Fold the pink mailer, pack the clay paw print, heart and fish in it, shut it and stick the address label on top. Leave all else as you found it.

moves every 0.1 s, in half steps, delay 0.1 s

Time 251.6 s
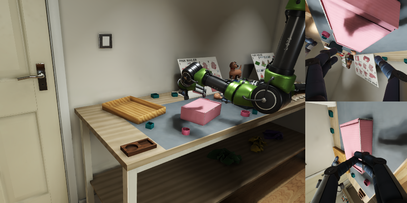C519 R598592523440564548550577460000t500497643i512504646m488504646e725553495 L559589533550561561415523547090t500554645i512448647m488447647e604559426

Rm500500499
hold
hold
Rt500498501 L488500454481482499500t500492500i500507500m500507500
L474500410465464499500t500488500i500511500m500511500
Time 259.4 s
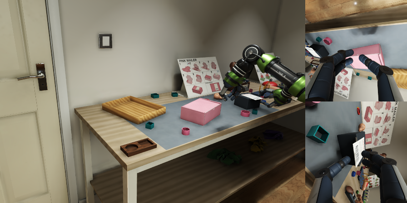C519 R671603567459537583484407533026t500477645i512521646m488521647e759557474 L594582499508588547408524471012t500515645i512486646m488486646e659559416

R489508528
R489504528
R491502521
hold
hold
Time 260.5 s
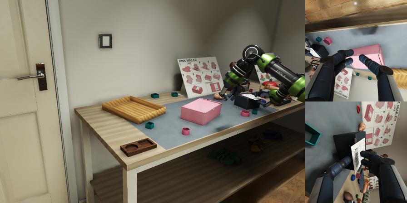C519 R669605573459537583484407533019t500481645i512517647m488518647e754558477 L594582499508588547408525471012t500515645i512486646m488486646e659559416

Rt500505500i500495500m500494500
Ri500495500m500494500
Rt500505500i500495500m500494500
Rt500505500i500495500m500494500
Ri500495500m500494500
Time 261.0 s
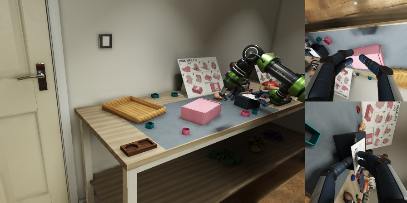C519 R669605573459537583484407533005t500488645i512511647m488509647e754558477 L594582499508588547408525471012t500515645i512486646m488486646e659559416

Rt500505500i500495500
Rt500505500i500496500m500499499
Rt500502499i500499499m500497498
Rt500504498i500496498m500493497
Rt500507496i500493496m500491496
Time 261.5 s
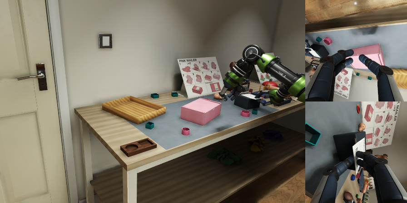C519 R669605573459537583484407533000t500491646i512507647m488507647e754558477 L594582499508588547408525471012t500515645i512486646m488486646e659559416

Rt500508496
hold
Rm500492497
R503494495498502499500
R502482493498504499500
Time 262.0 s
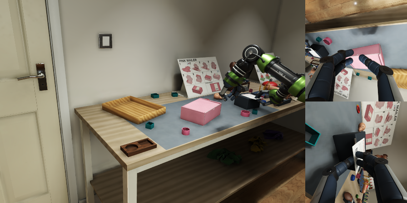C519 R669605573459537583484407533000t500492645i512506646m488506647e754558477 L594582499508588547408525471012t500515645i512486646m488486646e659559416

R503468489
R504456484i500495498
R508446481
R506440484
R505430488
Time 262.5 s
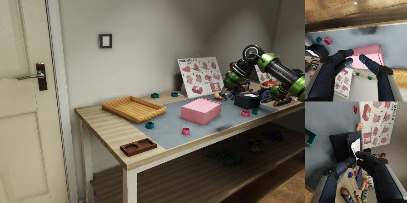C519 R670599571461538584484408535000t500493644i512506646m488505647e755558476 L594582499508588547408525471012t500515645i512486646m488486646e659559416

R504414493
R503396495
R503386495
R503402495
R503436495
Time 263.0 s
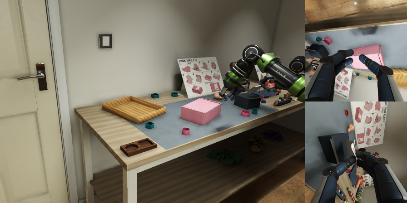C519 R670580570461538584484408535000t500493644i512506646m488505647e756558476 L594582499508588547408525471012t500515645i512486646m488486646e659559416

R501468498
hold
hold
hold
R451510503504494501500 L473524532498492486500t500496500i500504500m500504500
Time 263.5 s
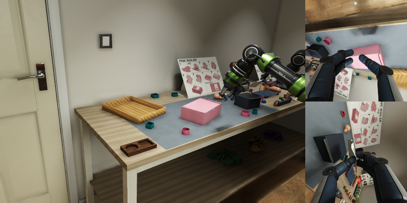C519 R670574570461538584484408535000t500493644i512506646m488505647e755558477 L594582499508588547408525471012t500515645i512486646m488486646e659559416

R398522504507488502500 L443548567497484472500t500495500
R354532501509482504500 L411560596495476458500t500495500i500505500m500505500
R334532496510478506500 L394554606494472452500t500495500i500505500m500505500
R331528484510476506500 L383534607493468448500t500495500i500505500m500505500
R331522470510476506500i500494498 L379512600492466446500t500495500i500505500m500505500
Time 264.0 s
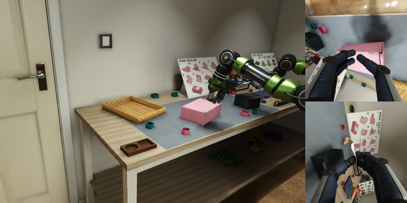C519 R648579570453533582483406528000t500493644i512506646m488505647e746559485 L581591514522586547420543459001t500509646i512491647m488491647e644558432

R334516457510476508500 L379484590492464444500t500498499i500502499m500502499
R335512448508476508500 L387466575492464446500t500490496i500508497m500508497
R339508439508474508500 L418464550494474462500t500483490i500514493m500514493
R341504430508474506500 L455476524t500478487i500517491m500518491
R347500420506474507500 L486488508498494492500t500485491i500512494m500512494
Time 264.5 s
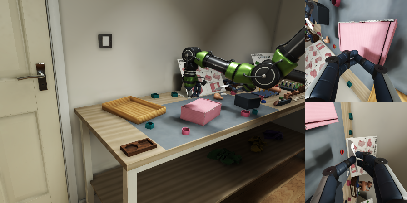C519 R614582561439525575483403519000t500493644i512506646m488505647e728558492 L559589530540577550449564442000t500502643i512497645m488497645e614544456

R352494410506474509500 Lt500492496i500506497m500506497
R359492403506474509500 Lt500499500i500501500m500501500
R369490402504476507500 Lt500502501i500498501m500499501
R407492427503482505500 Lm500499500
R450494457 Lt500501500
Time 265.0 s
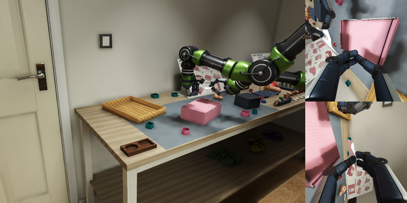C519 R587581545427519566485402513000t500493644i512506646m488505647e710553493 L558588530540577550452564441000t500503644i512496646m488496646e611542458

hold
R498496494t500503499i500495498m500496499
hold
hold
Rm500496498
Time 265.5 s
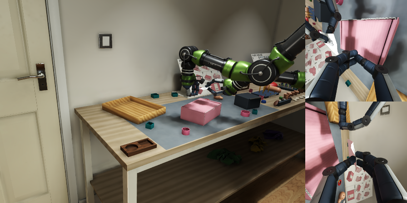C519 R580580540424518562486402511000t500492645i512506646m488505647e706551492 L559588530540577550451564441000t500504644i512495646m488495646e611542458

hold
R502500501 L500498500i500501500
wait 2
R504498501 Lt500499500m500501500
hold
L502498499
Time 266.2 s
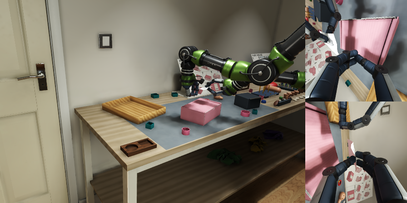C519 R580581540424518562486402511000t500492645i512506646m488505647e706551493 L558588530540577550452564441000t500504644i512496646m488496646e611542458

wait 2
R509528496501500504500 L499500502
R514554490504500507500 L497500503t500499500
R519566487503500503500 L497500503
R519558487497500497500
R517546487488500485500
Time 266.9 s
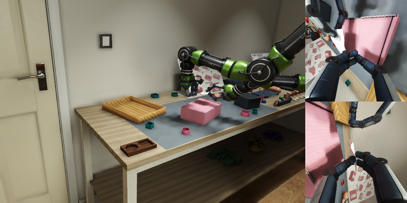C519 R582588539424516563488401510000t500492645i512506646m488505647e707552492 L557588531541577550452564441000t500504644i512496646m488496646e610542458

R515540488476500473500 Lm500502500
R512534491467500461500
R507532494460498450500 L505500505i500501499
R505532497455498446500t500504498 L529508534
R503530497455498446500t500505498i500494497m500495498 L554518564
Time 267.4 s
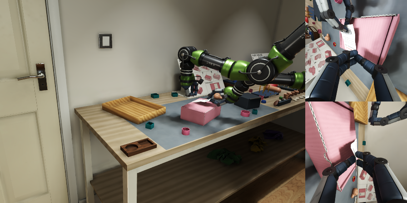C519 R584597537430543557467410527000t500492645i512506646m488505647e703550493 L557588531540577550452564441000t500504645i512496646m488496647e610541459

R503520497467500459500t500506498m500494498 L563530574
R504508499479500476500 L559538567t500498500i500502500
Rt500506497i500494497m500494497 L552542555
L543544547t500499500i500501500
L531544531
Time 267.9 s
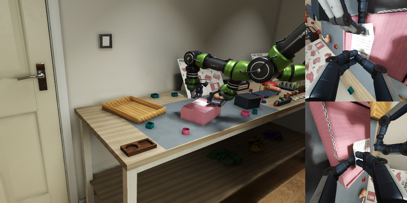C519 R584601537442567547448425542000t500492645i512505646m488505647e692543498 L568595544541577550451564441000t500504645i512496646m488496647e613541464

L517544518t500500499
L510538506
L504530501t500499500
L504522499i500502499m500502499
L502518499t500496498i500505498m500504498
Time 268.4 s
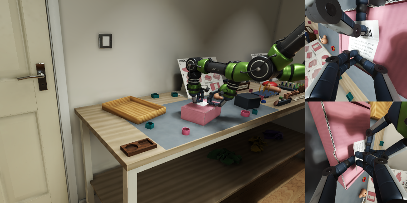C519 R584601537442567547448426543000t500492644i512505646m488505647e692543498 L570603547541577550452564441000t500503644i512495646m488496647e614540466

L504518499t500493496i500509496m500508496
Lt500488493i500514494m500514493
Lt500485491i500518491m500518491
Lt500488494i500514493m500516493
Lt500492496i500511495m500512495
Lt500496499i500507497m500508497
Rt500505498i500496498m500495498 Lt500500501i500504499m500505499
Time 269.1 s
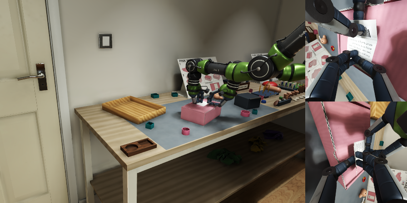C519 R584601537442567547448426542000t500492644i512505646m488505647e691543498 L570604547540576551451565441000t500499642i512496646m488495646e614540466

R504496501t500502499i500499499m500498499 L506514500
R504492501t500499500i500501500m500501500 L508516500
R504490501t500498500i500502500m500502500 L510518499
R502488501t500497500i500504500m500504500 L510520499
R504482501t500497499i500505500m500505500 L510522499
R504474499t500494499i500508501m500509500
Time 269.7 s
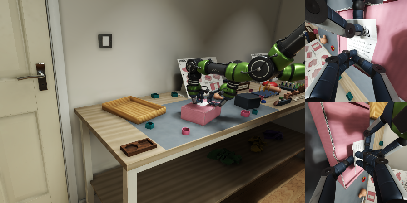C519 R584600537442567547448426542002t500488646i512507646m488506647e692543498 L570604547540576551451565442000t500498643i512494647m488494647e614540466

R509470496t500495499i500507501m500508500
R516472490t500497498 L510520499
R522474482t500501498
R525472477t500504497
R525472477t500507497i500501500
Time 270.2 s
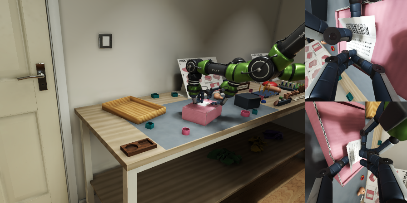C519 R586597537442566547449425542023t500475647i512515646m488515647e693544498 L571604547541576551451565442000t500497642i512493647m488492647e614540465

R524472475t500509497
R524472475t500510496
R524474475t500510496
R520478480t500510496
Rt500510496
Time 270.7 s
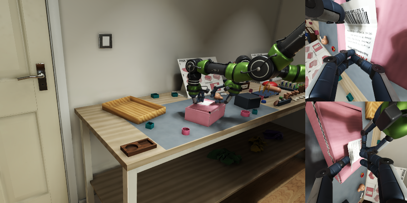C519 R590594533442566547449425542021t500477646i512516646m488516647e697547496 L571604547542575551452566442000t500496641i512488648m488492648e614540466

Rt500506498
Rt500500502 L506520498496500501500
Rt500497503
hold
hold
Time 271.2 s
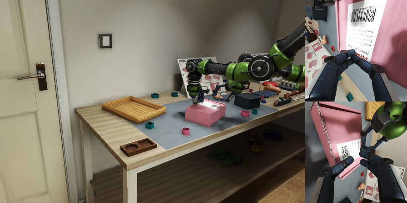C519 R591591531442567547449426542014t500485644i512516646m488516647e698547495 L571604547541576551452565442000t500496642i512490648m488492648e614540466

hold
R499500502
R499502502
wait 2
R501500502
hold
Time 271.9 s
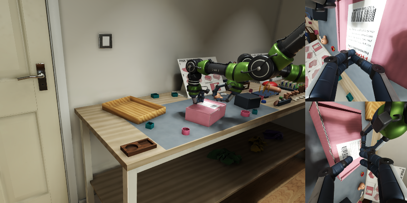C519 R591592532442567547448426542015t500483645i512516646m488516647e698547496 L571604547541576551452565442000t500496642i512490648m488492648e614540466

hold
R527492524502498499500t500491500i500508500m500508500 L505504497
R551484546502494501500t500483500i500517500m500517500 L505490497
R575476565503492503500t500476500i500524500m500524500 L505478497
R582470569503490505500 L505470495497500503500
R588468568503490505500 L506470482490500509500t500506502i500503499m500503499
